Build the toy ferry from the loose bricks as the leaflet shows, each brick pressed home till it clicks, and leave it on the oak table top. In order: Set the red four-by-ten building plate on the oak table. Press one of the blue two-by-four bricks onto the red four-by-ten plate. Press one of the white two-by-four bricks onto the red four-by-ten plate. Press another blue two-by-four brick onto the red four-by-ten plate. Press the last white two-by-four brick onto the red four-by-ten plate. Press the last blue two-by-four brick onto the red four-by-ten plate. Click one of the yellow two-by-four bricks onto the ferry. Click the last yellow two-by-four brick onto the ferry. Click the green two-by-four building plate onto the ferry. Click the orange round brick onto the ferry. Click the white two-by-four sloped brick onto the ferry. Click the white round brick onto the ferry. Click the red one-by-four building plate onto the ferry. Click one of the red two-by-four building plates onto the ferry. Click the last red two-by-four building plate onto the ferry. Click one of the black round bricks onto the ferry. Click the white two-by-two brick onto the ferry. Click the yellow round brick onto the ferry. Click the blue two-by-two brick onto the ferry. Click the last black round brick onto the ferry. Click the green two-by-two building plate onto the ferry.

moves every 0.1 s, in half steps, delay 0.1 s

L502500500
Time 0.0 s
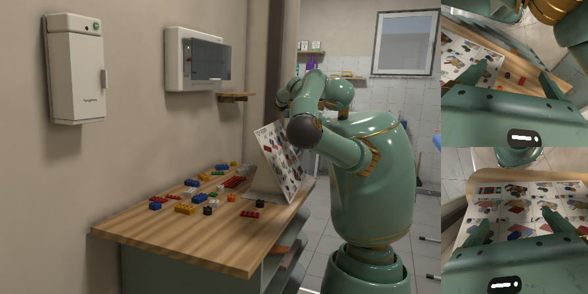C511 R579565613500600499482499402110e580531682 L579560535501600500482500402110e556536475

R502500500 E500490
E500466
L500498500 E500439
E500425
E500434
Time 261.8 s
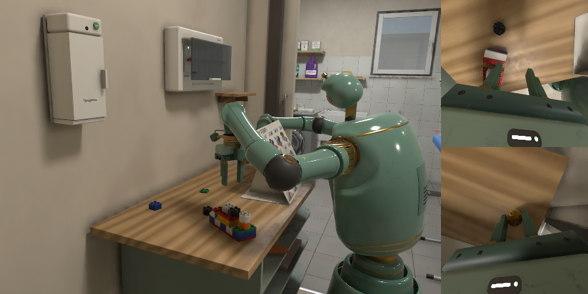C511 R536610678459591496490500600031e630560689 L512588519501600499584500554050e541561460

R502520500
R502514498
R500510500
R500504500
R502500500500500500520
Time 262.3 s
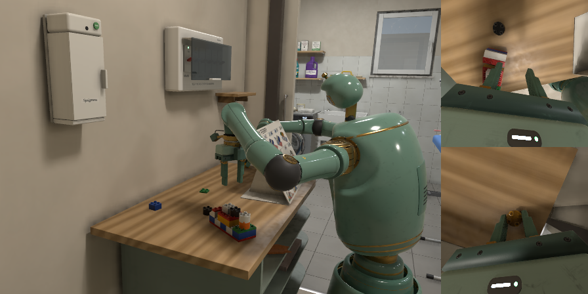C511 R536614678459591496490500600031e630563689 L512588519501600499584500554050e541561460

hold
hold
hold
hold
hold
R502478500502500489500
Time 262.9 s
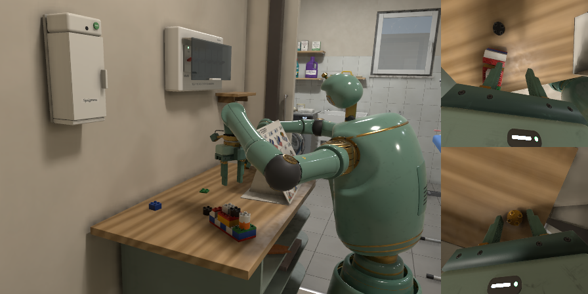C511 R536614678459591496490500600051e630563689 L512588519501600500584500554050e541561460

R504458501503502479500
R505458503500518478500
R506470509501536480500
R502482522499548480500
R499490529497554480500
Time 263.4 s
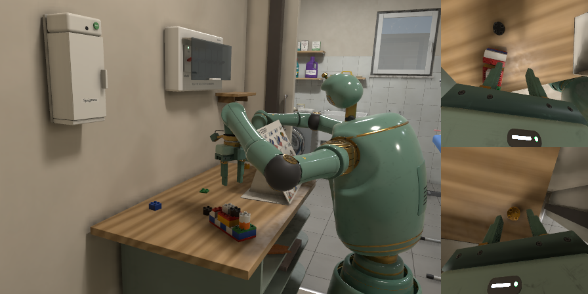C511 R537606680477597503514501599051e621553684 L512588519500600499584500554050e541561460

R498494514496548476500
R499494494494538475500
R500496476492522477500
R503498469493506481500
R503498479496500490500
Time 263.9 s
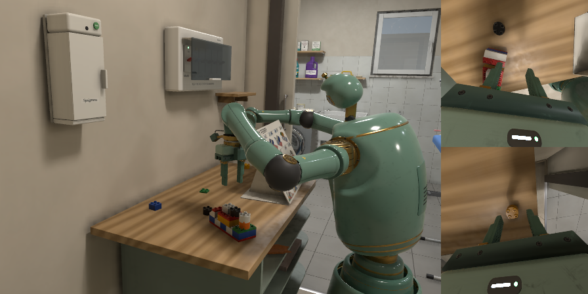C511 R536605678499600500542500591051e609550674 L512588519501600499584500554050e541561460

hold
hold
hold
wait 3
R502514500500502500500
R502530500
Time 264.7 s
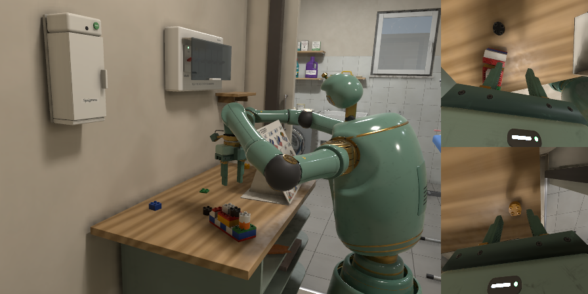C511 R536605678500600500542500591051e609551674 L512588519501600500584500554050e541561460

R502536502500502500500
R502534502500502500500
R502532500
R502526500
R502514500
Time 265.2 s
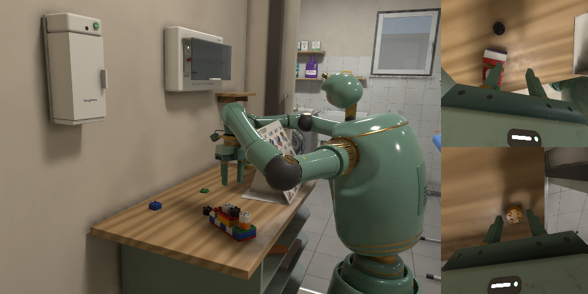C511 R537615678500600500543500590051e609556675 L512588519501600500584500554050e541561460

hold
hold
R500498500500500500460
R500498500500500500460
R502498498500500500469
